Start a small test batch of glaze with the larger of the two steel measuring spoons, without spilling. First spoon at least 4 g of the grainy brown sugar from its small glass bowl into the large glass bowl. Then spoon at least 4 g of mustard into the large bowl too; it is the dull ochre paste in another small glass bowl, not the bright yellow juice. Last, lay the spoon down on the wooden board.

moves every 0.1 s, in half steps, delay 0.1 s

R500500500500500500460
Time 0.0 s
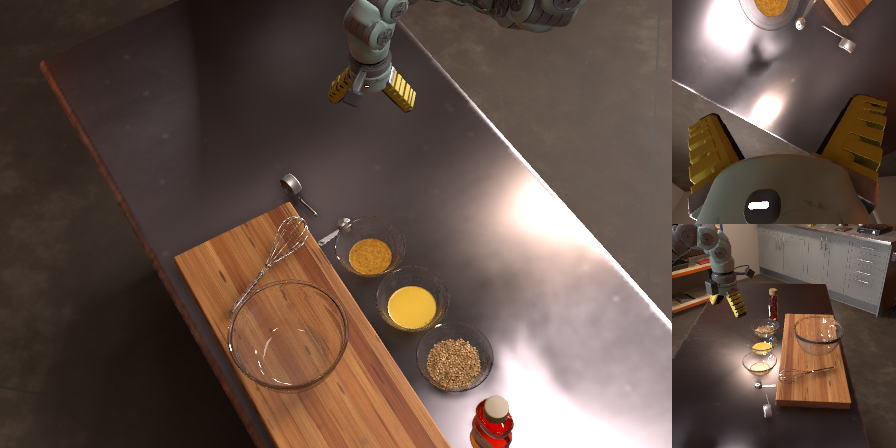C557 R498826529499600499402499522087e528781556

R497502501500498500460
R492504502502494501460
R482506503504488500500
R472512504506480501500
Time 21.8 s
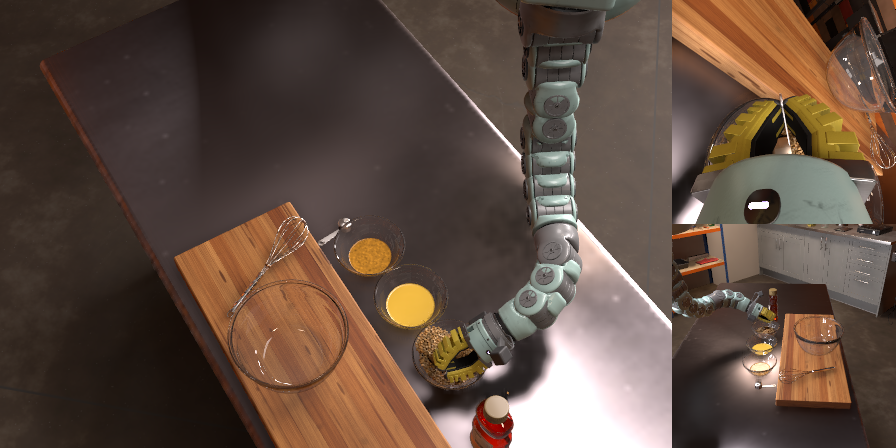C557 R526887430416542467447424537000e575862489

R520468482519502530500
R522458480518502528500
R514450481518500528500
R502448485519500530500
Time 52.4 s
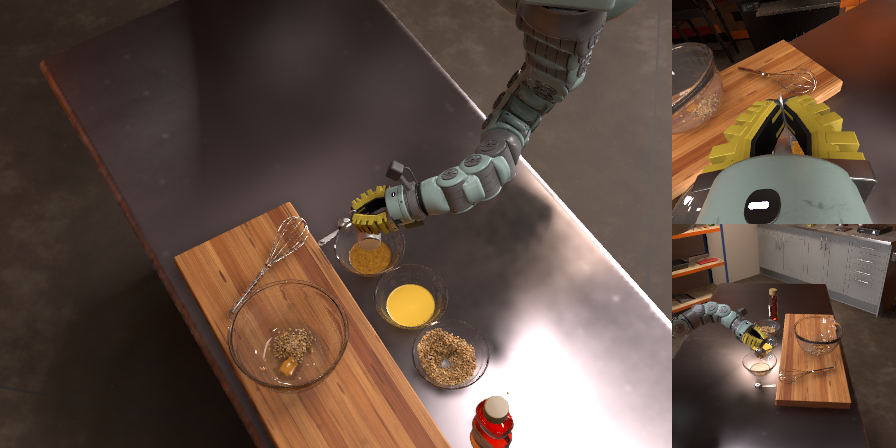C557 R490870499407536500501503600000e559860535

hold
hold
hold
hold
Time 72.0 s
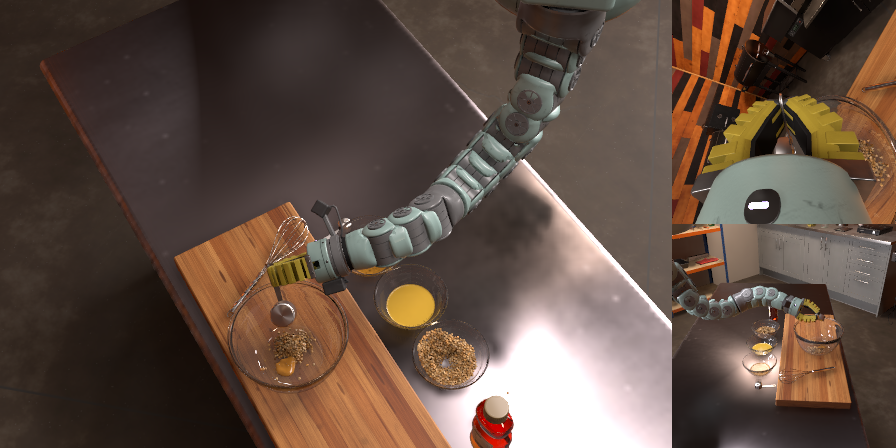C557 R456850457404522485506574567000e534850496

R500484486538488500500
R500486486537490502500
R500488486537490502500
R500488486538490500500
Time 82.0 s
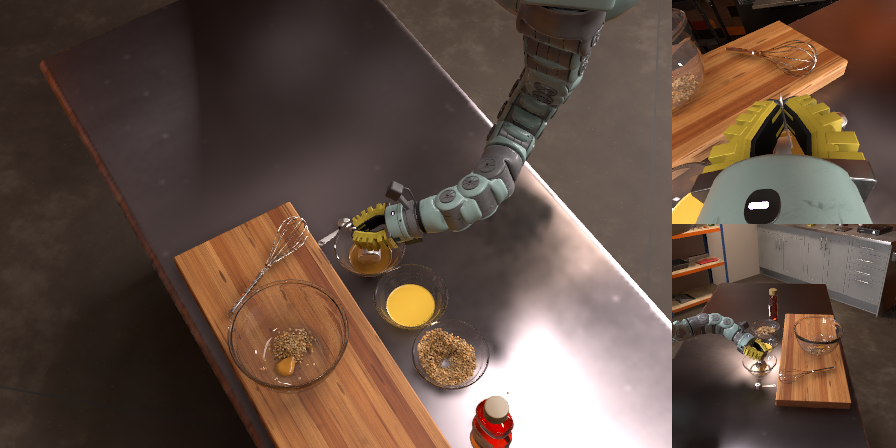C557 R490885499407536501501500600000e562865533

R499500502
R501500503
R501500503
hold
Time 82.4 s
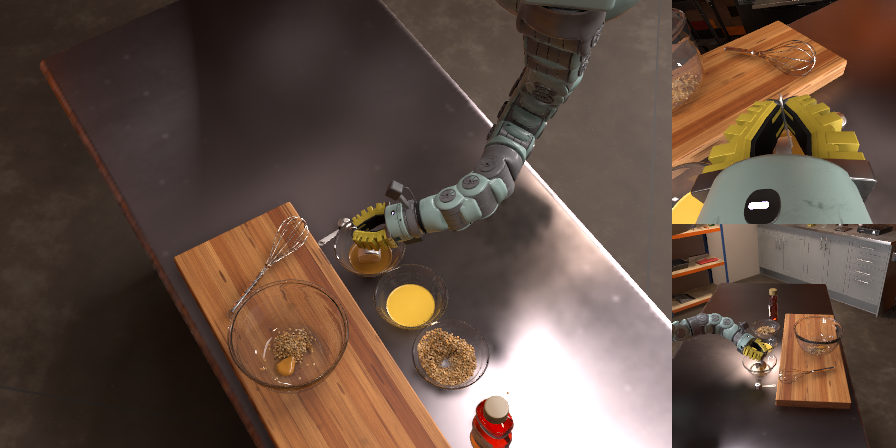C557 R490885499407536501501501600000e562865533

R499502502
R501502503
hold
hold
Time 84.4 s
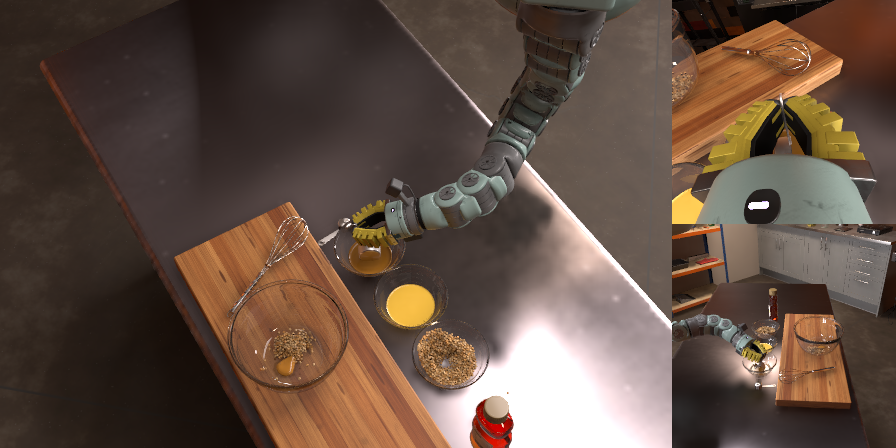C557 R490885501407536501501501600000e563865535

hold
hold
R500500500506500501500
R499498497512500500500
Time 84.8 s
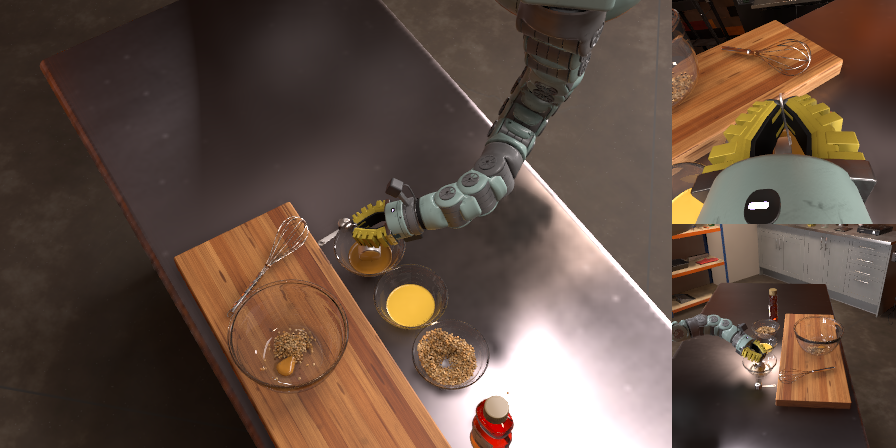C557 R490885501406535501501500600000e563865535

R500496493522500499500
R500496488529500499500
R499496483535500501500
R497496482537500502500
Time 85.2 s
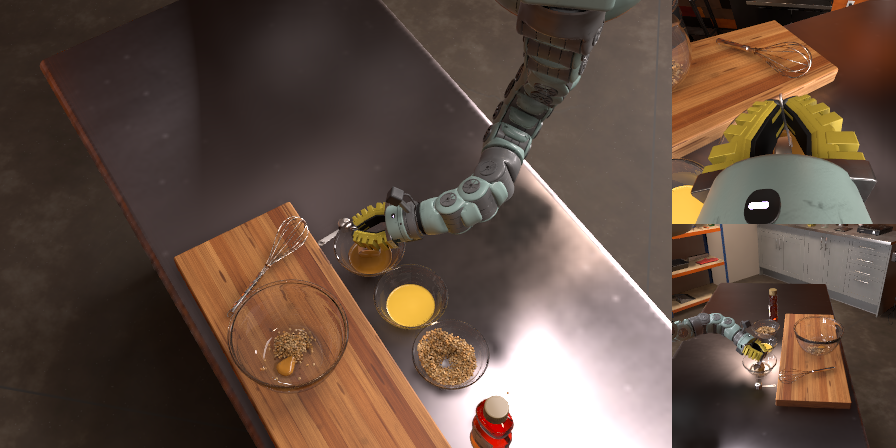C557 R490885499407535507501483598000e560865533

R499498478538500500500
R499498478538500500500
R500494474538500500500
R499486471538500500500
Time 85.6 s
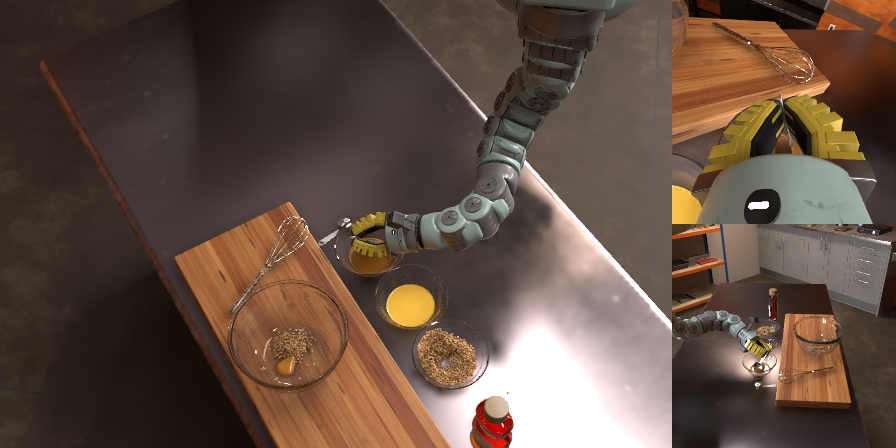C557 R490884494406531517501453588000e556865523

R499474467536500499500
R495464466533502499500
R489448460528500501500
R486434458521500501500
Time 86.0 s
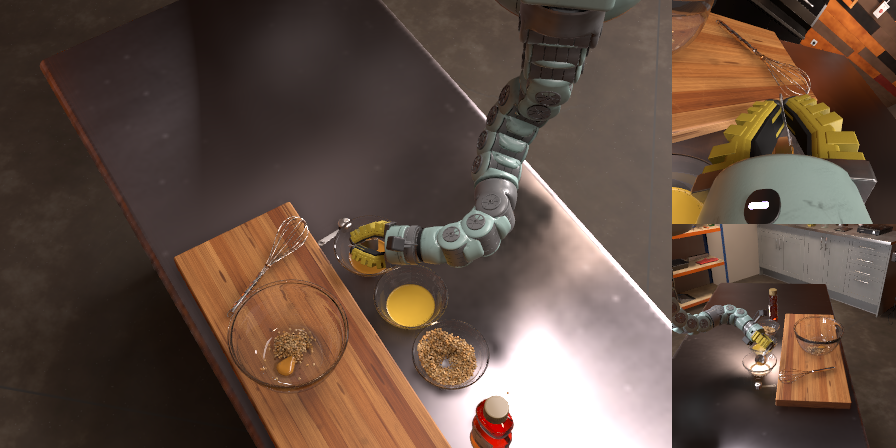C557 R489878488407527524501435576000e554863515

R484426454516498501500
R480428452512498500500
R472436447506494499500
R467440439498488499500
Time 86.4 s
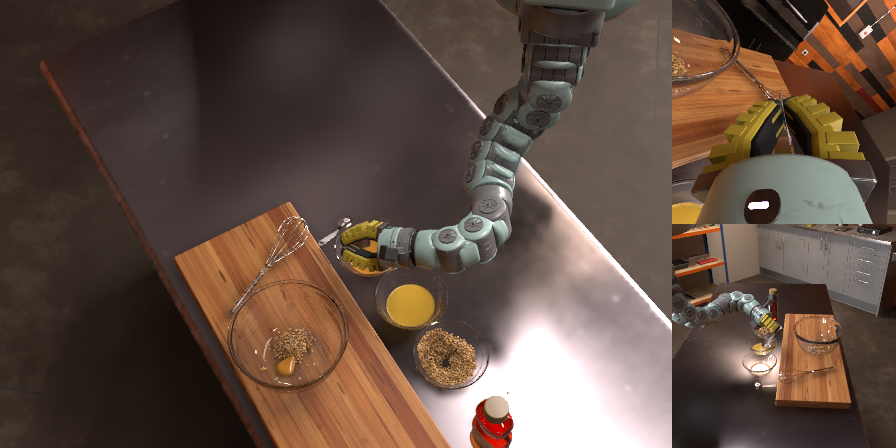C557 R484862477406525524498427568000e547856502

R464446437494484499500
R462452436491484499500
R459462433489482498500
R459474430488480497500
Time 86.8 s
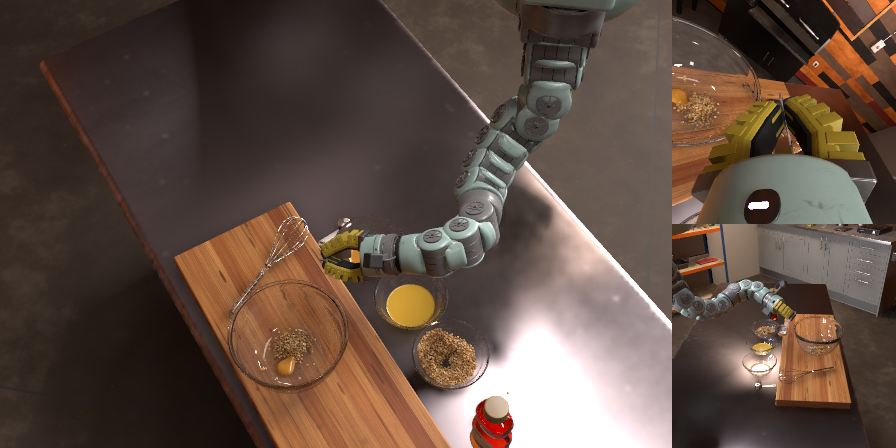C557 R476851463404527512490431571000e542849493

R457488429488480497500
R458498427488480497500
R458500427488480497500
R459502433486480496500
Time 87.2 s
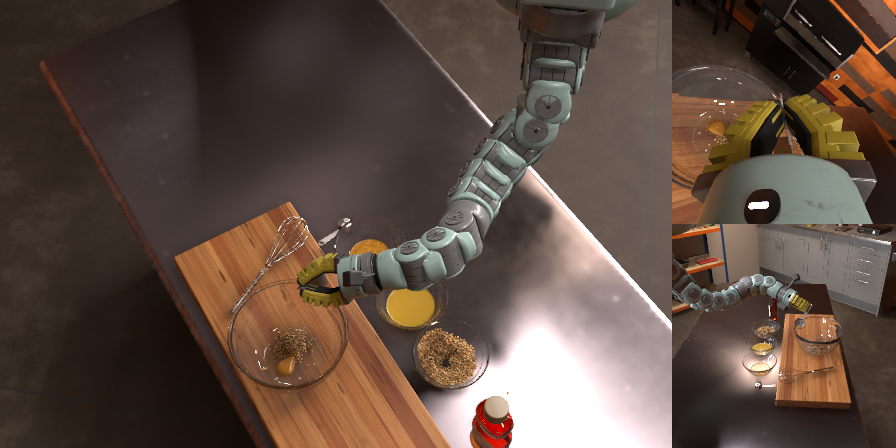C557 R468850449404529499480436574000e539845486

R463502449480488497500
R471500468474496496500
R479504489469502493500
R483502501465508492500
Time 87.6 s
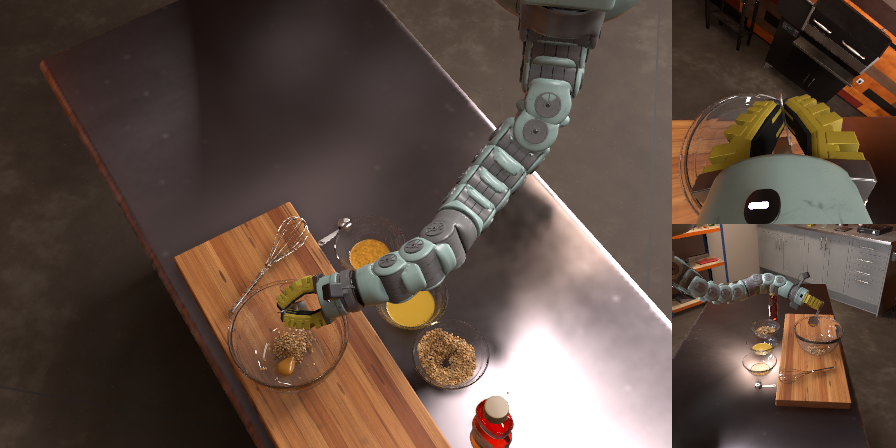C557 R460849440405530489474449582000e536840478

R486506510466512491500
R486506510464512490500
R485508512463512491500
R486508510465512492500
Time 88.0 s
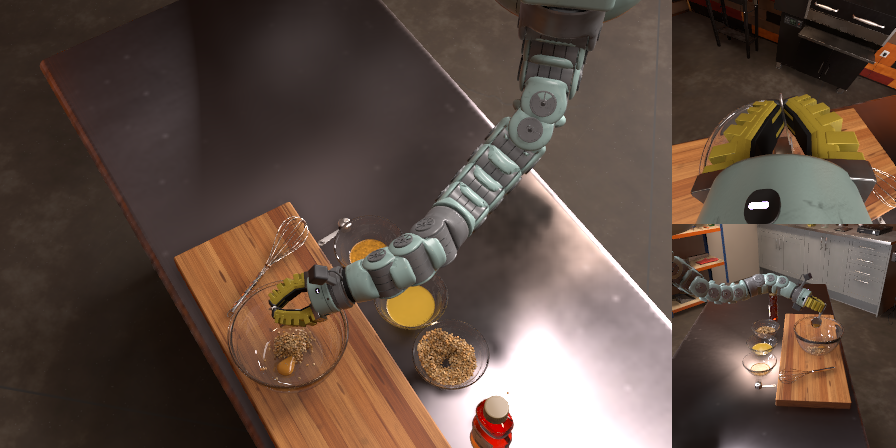C557 R457850441406533488479474594000e533839479

R488510511466512491500
R488510511464512490500
R488512511463514491500
R490512513465514492500
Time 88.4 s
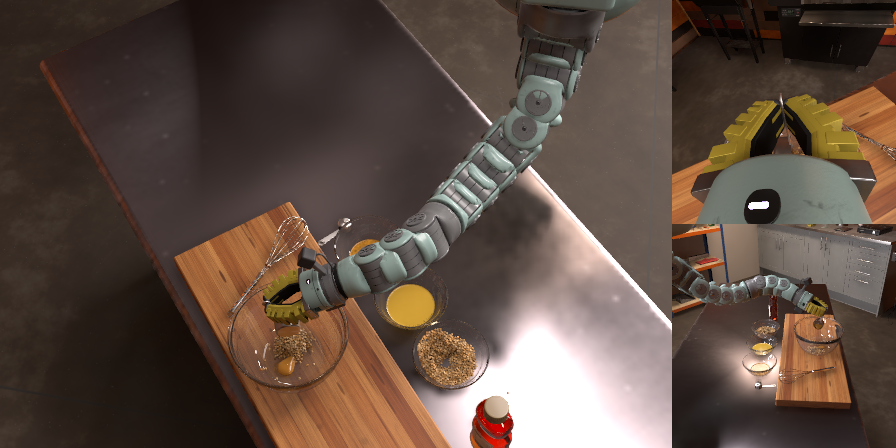C557 R454852444408536488487500599000e531839481

R492510514464512494500
R494506517464510497500
R498504518463510498500
R503498518462510500500
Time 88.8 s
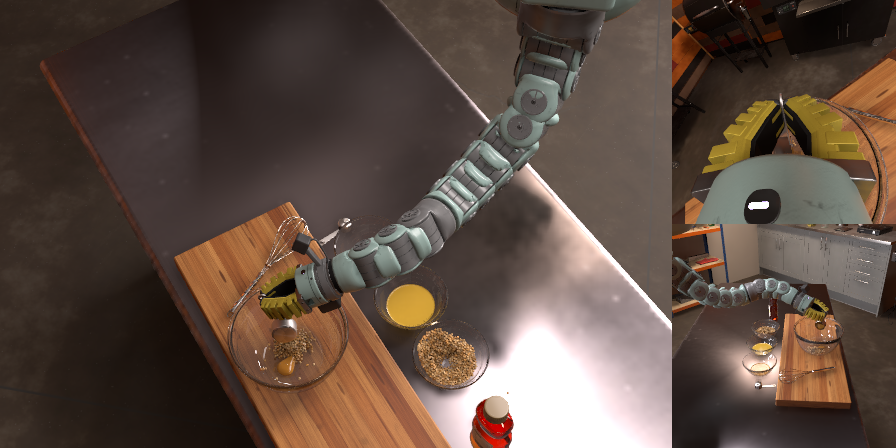C557 R453854448408536486497530595000e530842485

R502496520464512501500
R503500521464512501500
R505502519463512503500
R505502519463510503500
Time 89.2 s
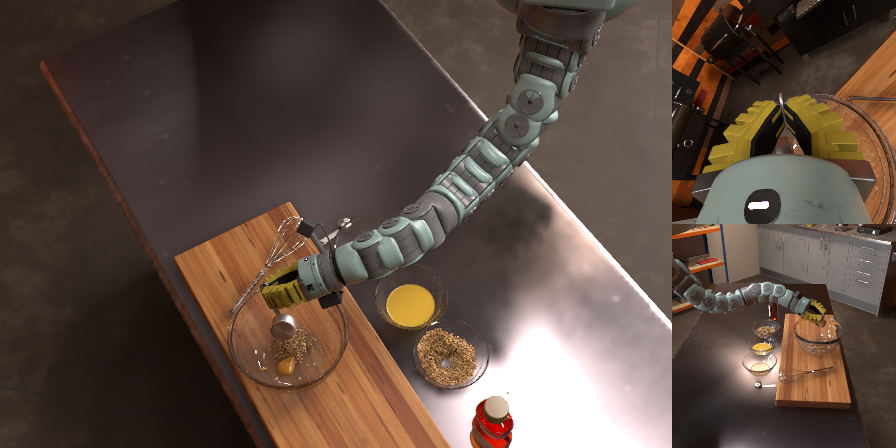C557 R454854452406532485504552585000e531845489

R503504518463510503500
R504506517463512503500
R505508515464512501500
R505506515464512501500
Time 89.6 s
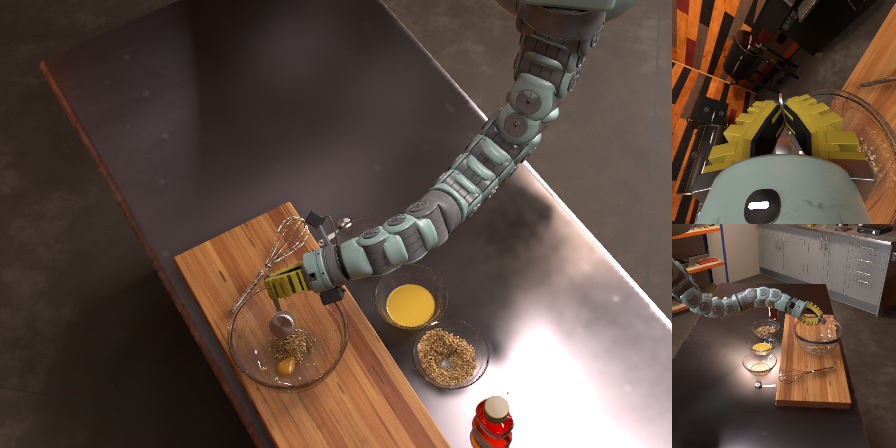C557 R455855455405526485509573567000e533849492

R506508513463512503500
R507508511461512502500
R505510510461510502500
R506510509463510503500
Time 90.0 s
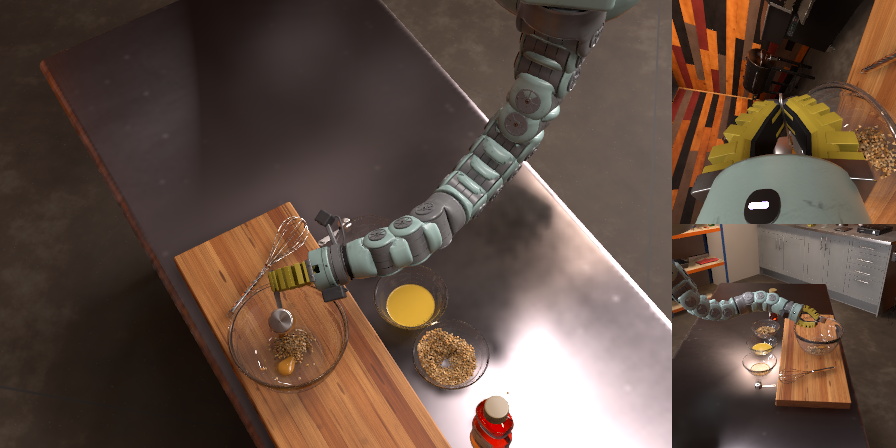C557 R456857458403521487513589544000e535852494

R507512507466510502500
R507510504468510502500
R502508504477508500500
R503506502486504500500
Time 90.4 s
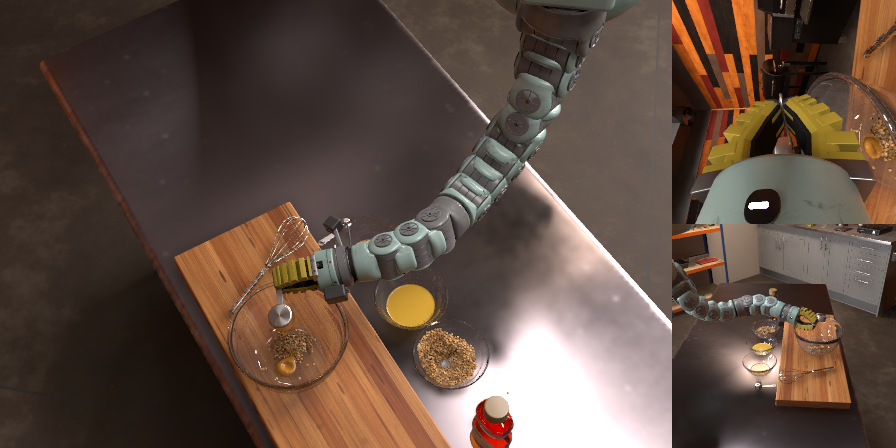C557 R457859459402516490514597519000e538855495

R501502503493502500500
hold
hold
hold
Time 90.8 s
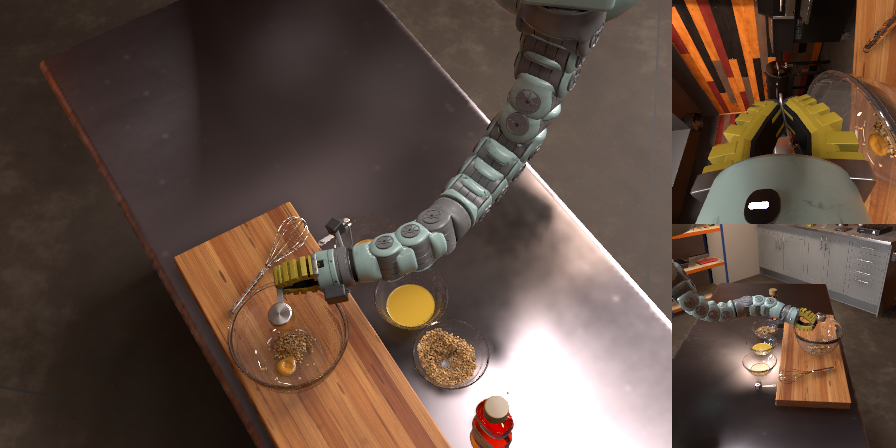C557 R457859460402516490514598516000e538855495

hold
hold
hold
hold
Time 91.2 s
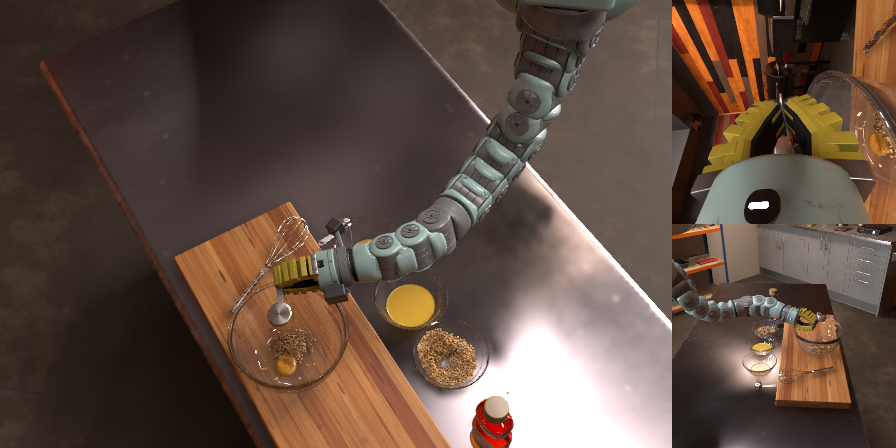C557 R457859460402516490514598516000e538855495

hold
hold
hold
hold
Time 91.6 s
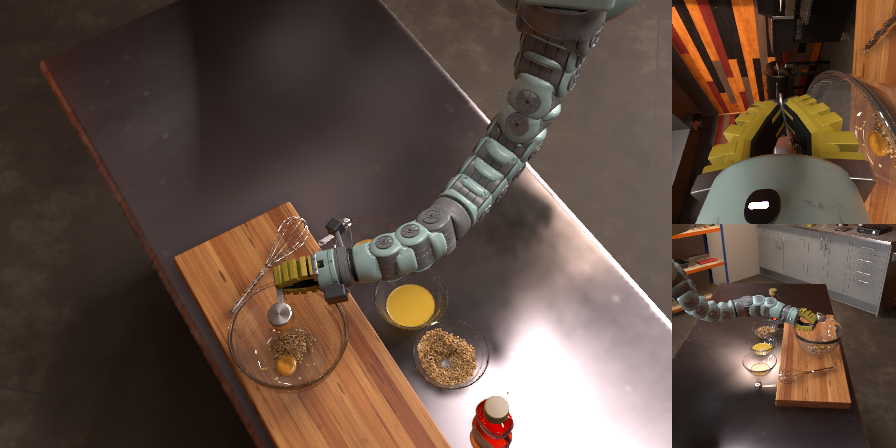C557 R457859460402516490514598516000e538855495

hold
hold
hold
hold
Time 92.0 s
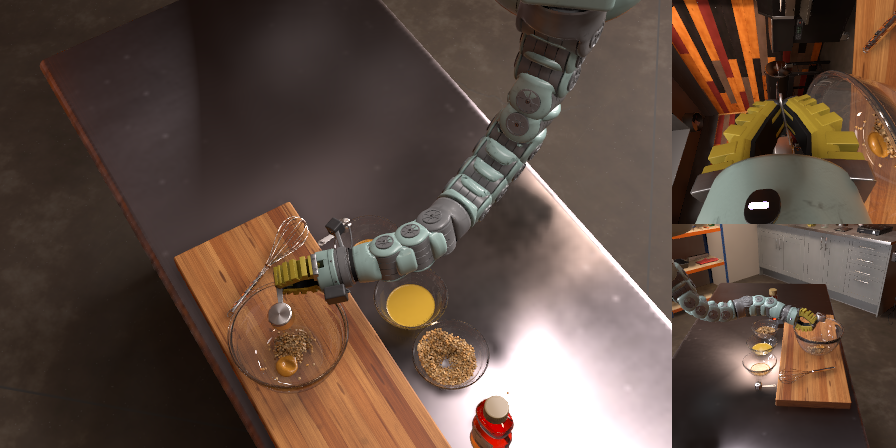C557 R457859460402516490514598516000e538855495

hold
hold
hold
hold
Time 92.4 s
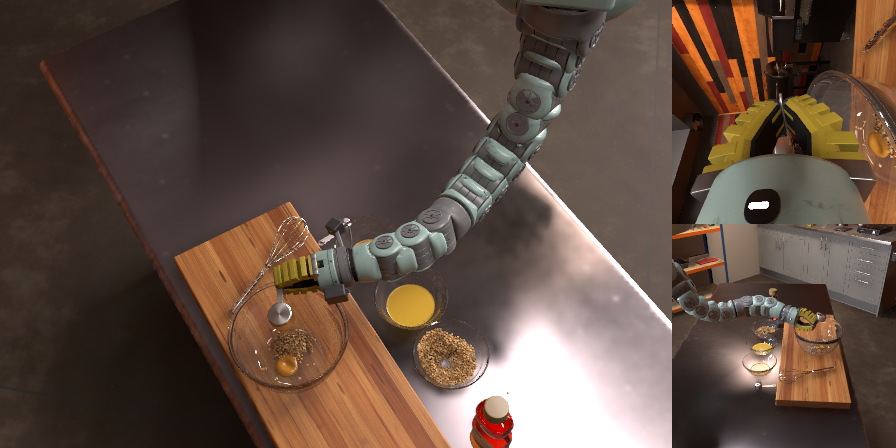C557 R457859460402516490514598516000e538855495

hold
hold
hold
hold
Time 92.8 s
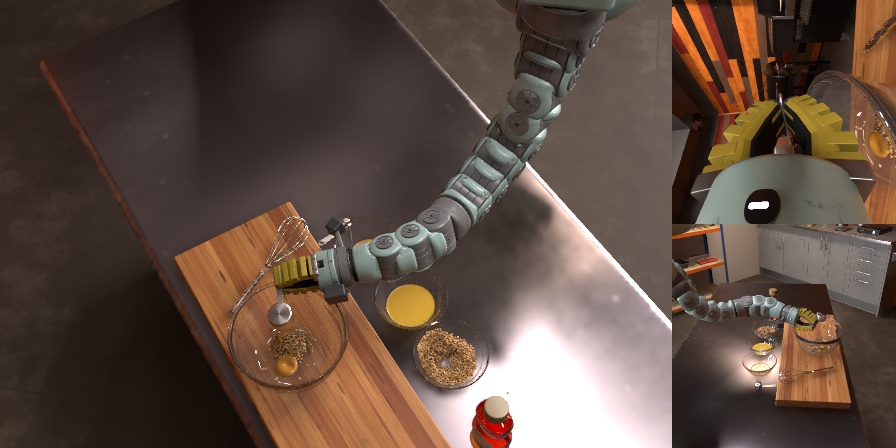C557 R457859460402516490514598516000e538855495

hold
hold
hold
hold
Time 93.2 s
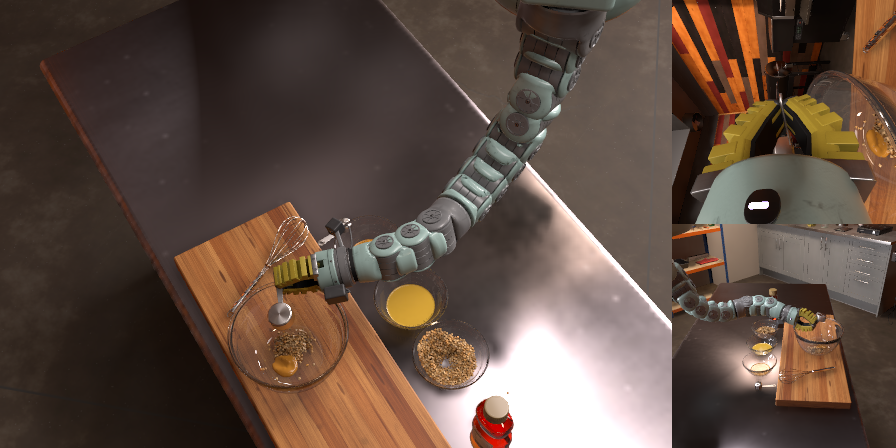C557 R457859460402516490514598516000e538855495

hold
hold
hold
hold
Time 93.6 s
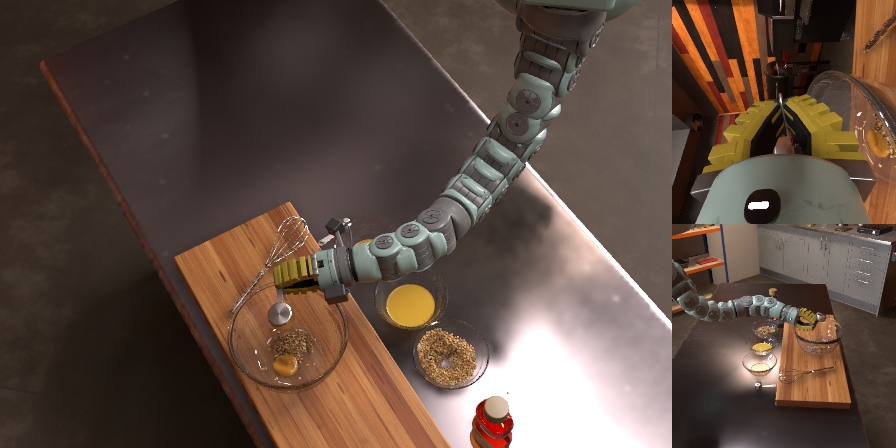C557 R457859460402516490514598516000e538855495

hold
hold
hold
hold
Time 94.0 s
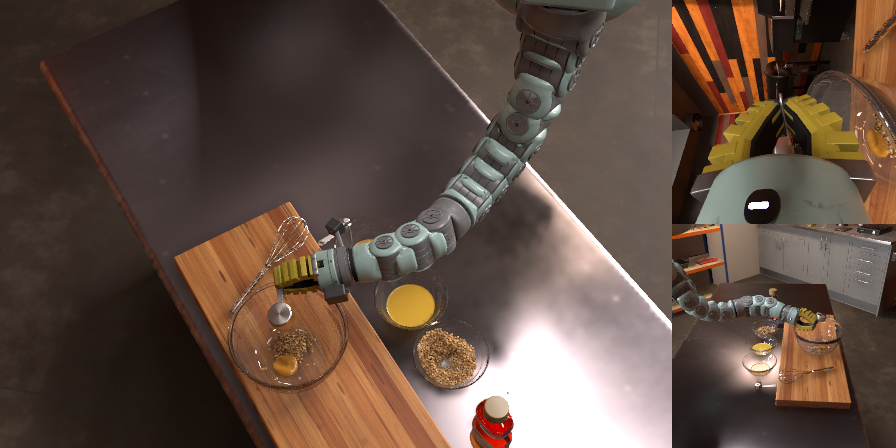C557 R457859460402516490514598516000e538855495

hold
hold
hold
hold
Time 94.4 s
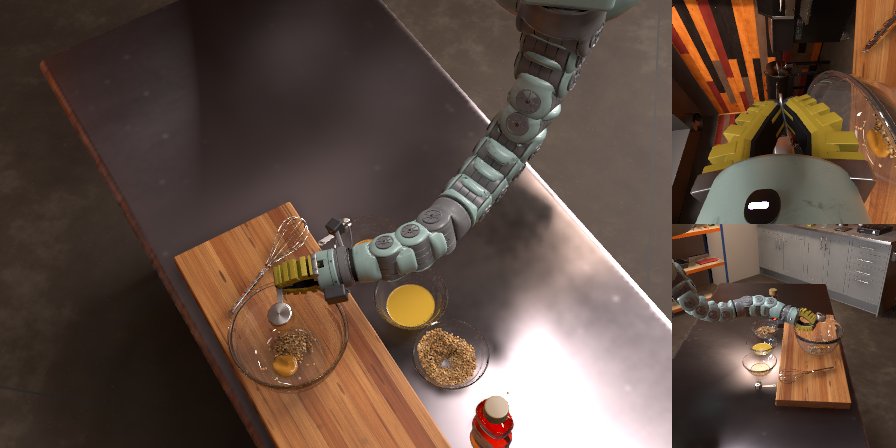C557 R457859460402516490514598516000e538855495

hold
hold
hold
hold
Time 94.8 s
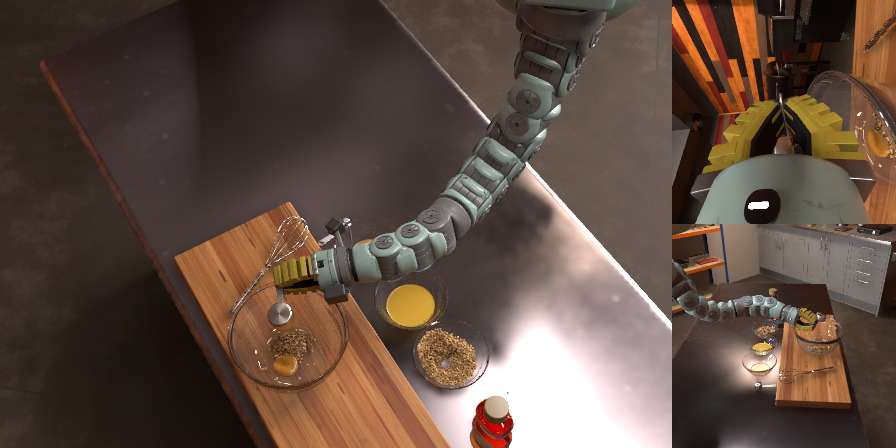C557 R457859460402516490514598516000e538855495

hold
hold
hold
hold
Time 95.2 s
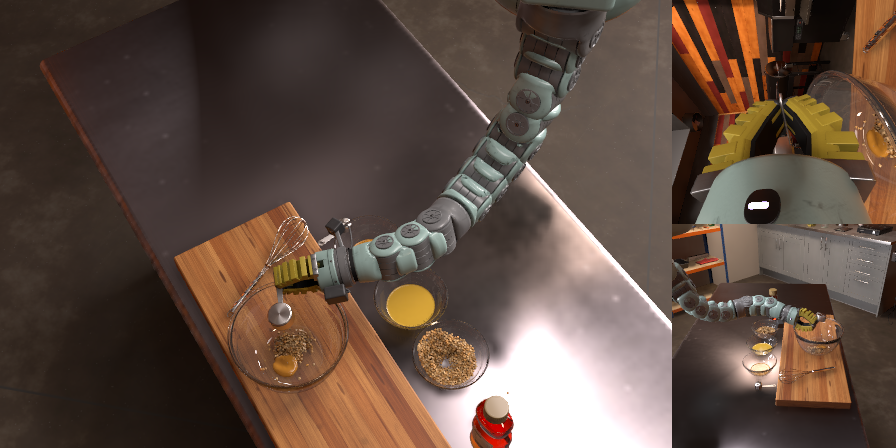C557 R457859460402516490514598516000e538855495

hold
hold
hold
hold
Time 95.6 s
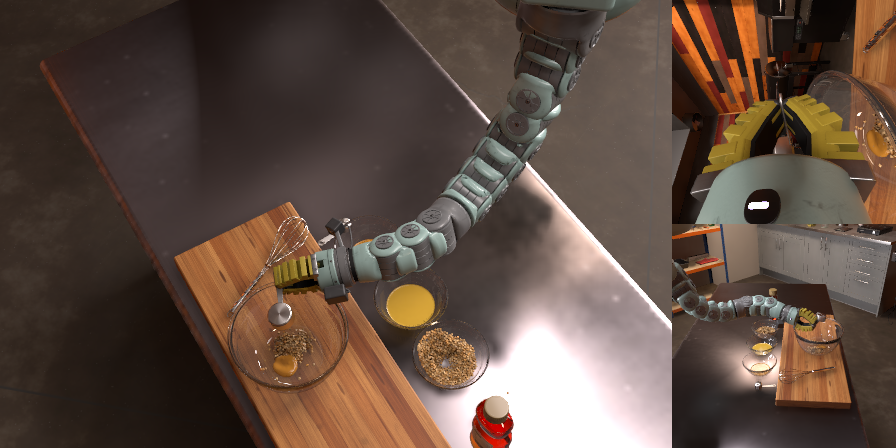C557 R457859460402516490514598516000e538855495

hold
hold
hold
hold
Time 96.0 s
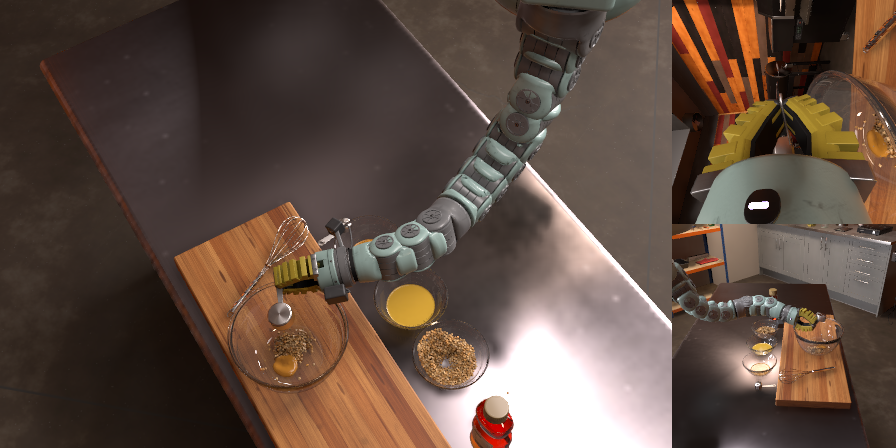C557 R457859460402516490514598516000e538855495

hold
hold
hold
hold
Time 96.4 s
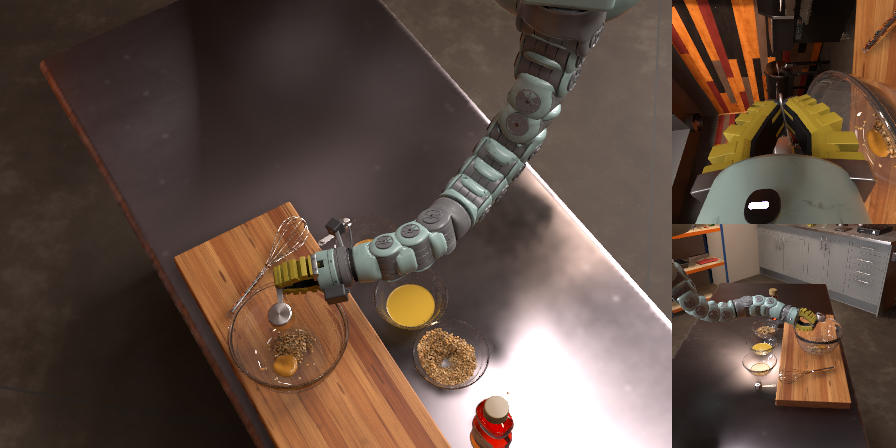C557 R457859460402516490514598516000e538855495

hold
hold
hold
hold
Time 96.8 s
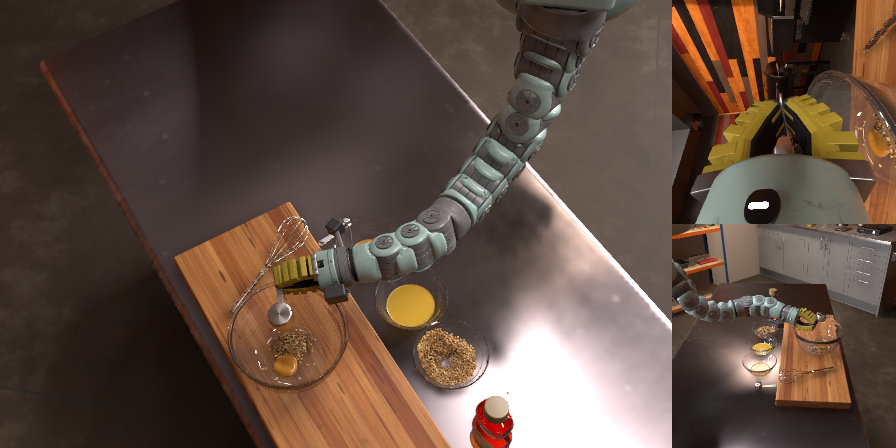C557 R457859460402516490514598516000e538855495

hold
hold
hold
hold
